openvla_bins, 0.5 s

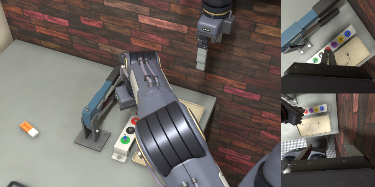R 176 -109 989, 2 68 73, 46 -66 60, 110. L -14 45 1079, -8 48 87, 93 -28 24, 4. Camera 1688, -2 -68 -74

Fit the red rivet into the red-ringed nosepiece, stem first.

128 128 128 128 128 128 255 128 141 142 128 128 128 0
